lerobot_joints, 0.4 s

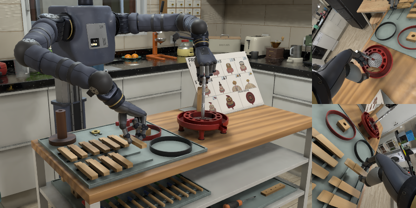R joints 72 53 -85 63 118 -55 -83, 629 -354 79, 20 -8 -98, 26 97 -2, 17, tips 15 30 124, 23 62 125, 6 63 125, -9 41 59, -21 40 53. L joints 92 29 -94 80 85 -59 11, 633 78 202, -7 11 -99, -74 66 13, 26, tips 15 -26 124, 23 -67 125, 6 -67 125, -10 -40 66, -21 -39 59. Torso joints 808. Base. Camera 1328 -1183 499, -57 78 -27, 81 59 0
{"right_j1.pos": 72.4, "right_j2.pos": 52.9, "right_j3.pos": -84.9, "right_j4.pos": 62.9, "right_j5.pos": 118.3, "right_j6.pos": -55.1, "right_j7.pos": -83.2, "right_grip.pos": 18, "right_thumb_x.pos": 15.3, "right_thumb_y.pos": 30.3, "right_thumb_z.pos": 123.9, "right_index_x.pos": 23.3, "right_index_y.pos": 62.4, "right_index_z.pos": 125.2, "right_middle_x.pos": 6.4, "right_middle_y.pos": 62.9, "right_middle_z.pos": 125.1, "right_ring_x.pos": -9.5, "right_ring_y.pos": 40.6, "right_ring_z.pos": 58.6, "right_little_x.pos": -21.2, "right_little_y.pos": 39.8, "right_little_z.pos": 53.5, "left_j1.pos": 92.4, "left_j2.pos": 28.6, "left_j3.pos": -93.6, "left_j4.pos": 79.8, "left_j5.pos": 85.4, "left_j6.pos": -59.0, "left_j7.pos": 10.8, "left_grip.pos": 27, "left_thumb_x.pos": 15.0, "left_thumb_y.pos": -26.4, "left_thumb_z.pos": 124.5, "left_index_x.pos": 23.4, "left_index_y.pos": -66.7, "left_index_z.pos": 125.1, "left_middle_x.pos": 6.2, "left_middle_y.pos": -67.4, "left_middle_z.pos": 124.7, "left_ring_x.pos": -10.1, "left_ring_y.pos": -40.3, "left_ring_z.pos": 65.7, "left_little_x.pos": -20.9, "left_little_y.pos": -38.9, "left_little_z.pos": 59.3, "t1.pos": 808.1, "forward.pos": 0.0, "left.pos": 0.0, "turn_left.pos": 0.0}

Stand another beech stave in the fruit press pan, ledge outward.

{"right_j1.pos": 82.3, "right_j2.pos": 50.2, "right_j3.pos": -87.7, "right_j4.pos": 69.5, "right_j5.pos": 117.5, "right_j6.pos": -72.2, "right_j7.pos": -73.1, "right_grip.pos": 3, "right_thumb_x.pos": 16.3, "right_thumb_y.pos": 42.8, "right_thumb_z.pos": 120.5, "right_index_x.pos": 22.4, "right_index_y.pos": 55.9, "right_index_z.pos": 123.4, "right_middle_x.pos": 6.1, "right_middle_y.pos": 57.0, "right_middle_z.pos": 123.0, "right_ring_x.pos": -10.5, "right_ring_y.pos": 42.3, "right_ring_z.pos": 56.4, "right_little_x.pos": -21.0, "right_little_y.pos": 40.5, "right_little_z.pos": 52.4, "left_j1.pos": 98.2, "left_j2.pos": 26.7, "left_j3.pos": -89.2, "left_j4.pos": 81.9, "left_j5.pos": 91.5, "left_j6.pos": -69.2, "left_j7.pos": 1.7, "left_grip.pos": 27, "left_thumb_x.pos": 15.1, "left_thumb_y.pos": -26.0, "left_thumb_z.pos": 124.5, "left_index_x.pos": 23.4, "left_index_y.pos": -66.6, "left_index_z.pos": 125.1, "left_middle_x.pos": 5.9, "left_middle_y.pos": -67.9, "left_middle_z.pos": 124.7, "left_ring_x.pos": -10.2, "left_ring_y.pos": -40.4, "left_ring_z.pos": 65.5, "left_little_x.pos": -20.5, "left_little_y.pos": -38.8, "left_little_z.pos": 59.4, "t1.pos": 806.4, "forward.pos": 0.0, "left.pos": 0.0, "turn_left.pos": 0.0}
